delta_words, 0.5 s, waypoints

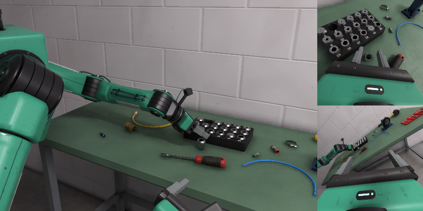R 85 352 421, 51 20 84, 74 41 -54, 110. L 158 474 983, 75 63 20, 25 1 -97, 44. Camera 1395, 0 35 94, 100 1 0

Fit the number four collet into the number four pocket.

R right 1 L right 98 up 19 away 29 tipaway 0
